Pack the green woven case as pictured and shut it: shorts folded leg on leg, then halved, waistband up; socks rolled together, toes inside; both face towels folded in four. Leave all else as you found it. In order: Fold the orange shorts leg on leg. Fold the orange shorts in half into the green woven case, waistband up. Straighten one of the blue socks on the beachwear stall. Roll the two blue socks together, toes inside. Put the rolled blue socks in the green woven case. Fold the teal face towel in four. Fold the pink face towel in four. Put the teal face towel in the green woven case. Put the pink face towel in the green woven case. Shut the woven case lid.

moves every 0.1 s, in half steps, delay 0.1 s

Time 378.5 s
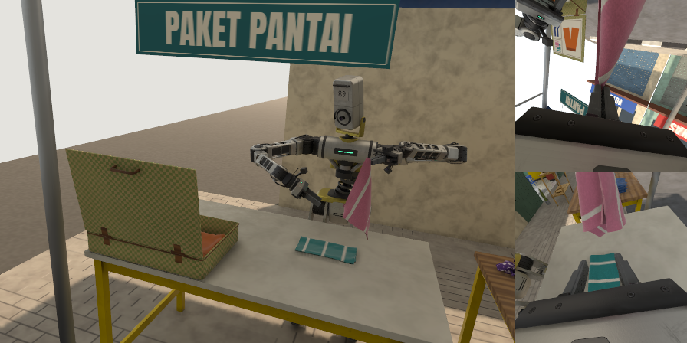C516 R577639621584550479475500403049e508608701 L620587607416516448553501415003e735584655

L491494512496530508500e499466514
L492492508496524508500e489438518
L496494504496518504500e485426519
L500496504498516502500e489456512
L500504510500520500500e494486502
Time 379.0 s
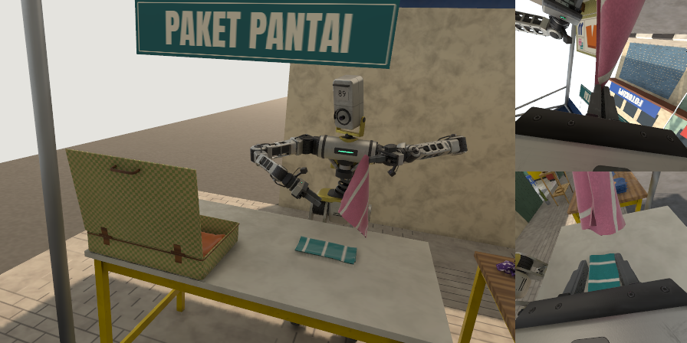C516 R577640621584550479475500403049e508608701 L618585608406508467533500406003e734574658

L498504510500524498500e492496494
L494504510502528498500e487494487
L493500512502532500500e485494483
L493500514500532500500e485500479
L493500514500532500500e483504475
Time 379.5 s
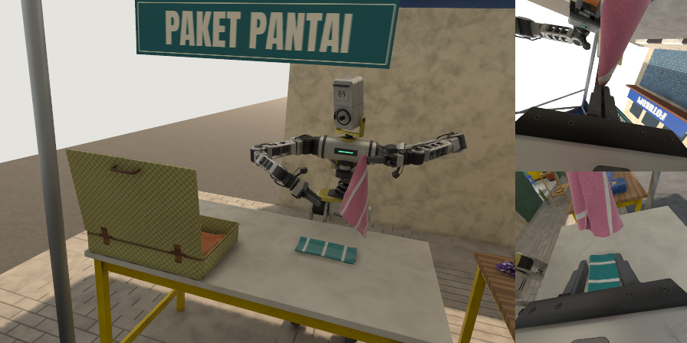C516 R577639621584550479475500403049e508608701 L617586611401509491509501400003e731571657

L493500514500530502500e481508473
L494500510500528502500e483510475
L496500508500522500500e483510477
L498500508500518500500e489508483
L498498506500512502500e493508488
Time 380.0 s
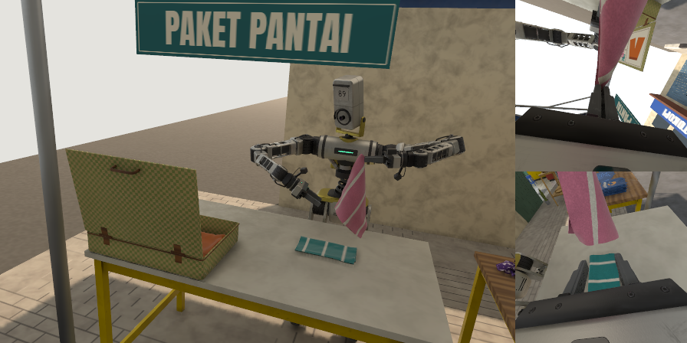C516 R577639621584550479475500403049e508608701 L615586614402509516484501401003e727573650

hold
L500500502500502500500
hold
hold
hold
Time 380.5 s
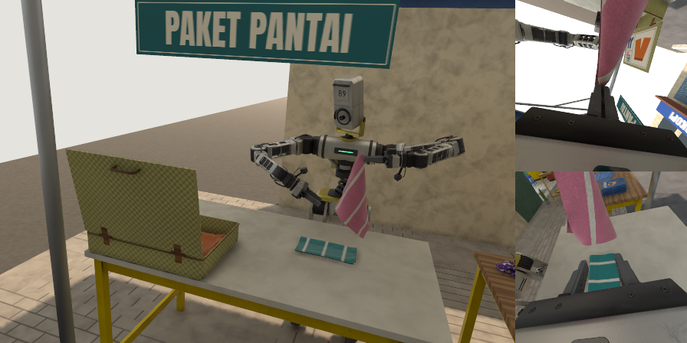C516 R577639621584550479475500403049e508608701 L615586615402509520480501402003e726574649

hold
hold
hold
hold
hold
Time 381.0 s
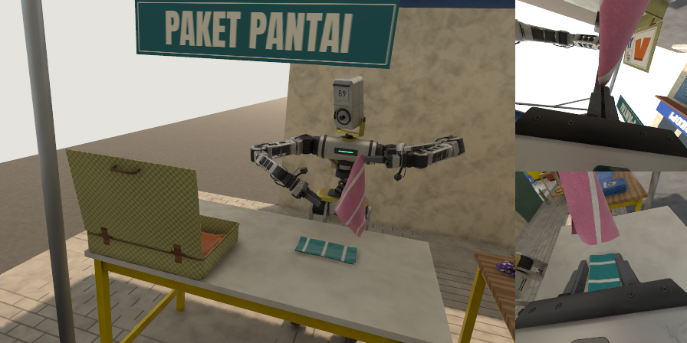C516 R577639621584550479475500403049e508608701 L615586615402509519481501402003e726574649

hold
hold
hold
hold
hold
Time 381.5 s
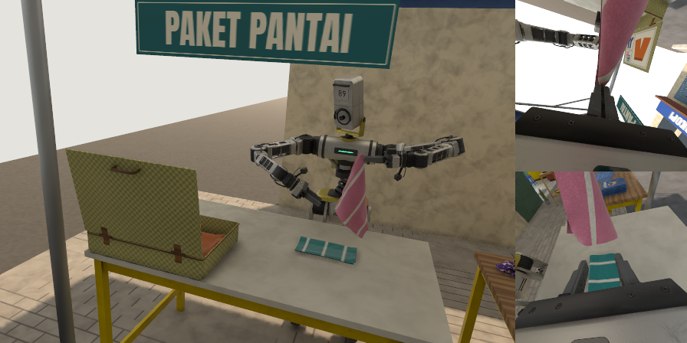C516 R577639621584550479475500403049e508608701 L615586615402509519481501402003e726574649

hold
hold
hold
hold
hold
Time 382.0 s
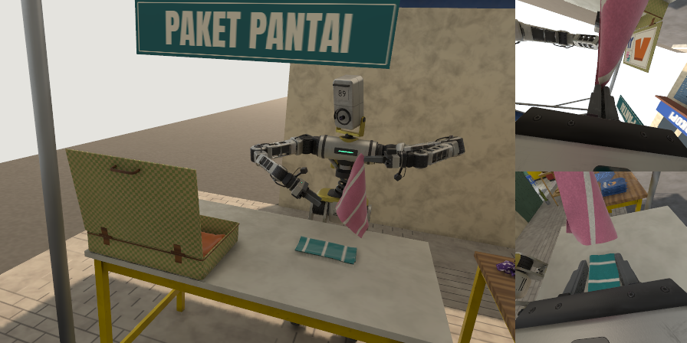C516 R577639621584550479475500403049e508608701 L615586615402509519481501402003e726574649

hold
hold
hold
hold
hold
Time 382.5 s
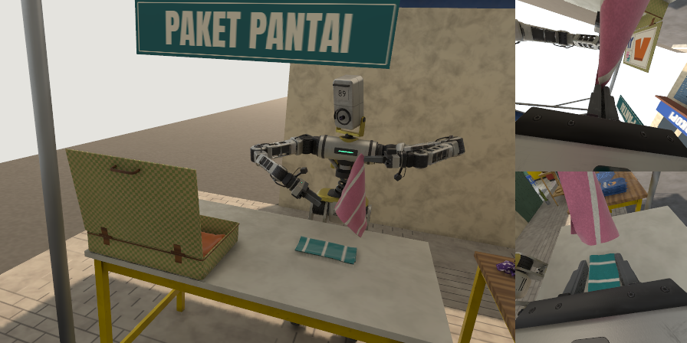C516 R577639621584550479475500403049e508608701 L615586615402509519481501402003e726574649

hold
hold
hold
hold
hold
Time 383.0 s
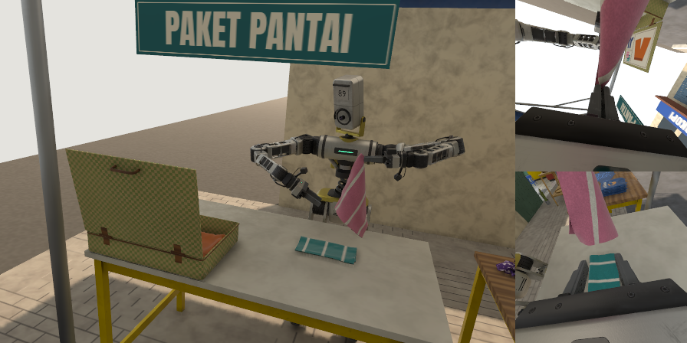C516 R577639621584550479475500403049e508608701 L615586615402509519481501402003e726574649

hold
hold
hold
hold
hold
